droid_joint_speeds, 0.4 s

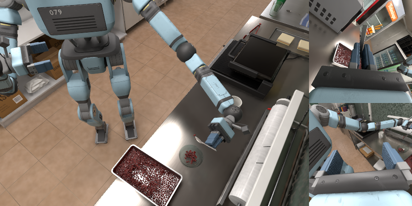R joints 36 15 -21 116 -72 77 -34, 465 -55 532, -29 95 -7, 96 29 -5, 94. L joints 42 38 -17 46 -53 64 -53, 783 524 281, 66 -75 -6, -56 -54 62, 9. Torso joints 544. Camera 1101 253 1023, -59 8 -80, 15 99 0

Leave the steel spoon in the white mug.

[0.00, 0.00, 0.00, -0.01, 0.00, 0.00, 0.00, 0.00, -0.40, 0.31, 0.20, 0.33, 0.04, -0.24, -0.10, 1.00, 0.000]
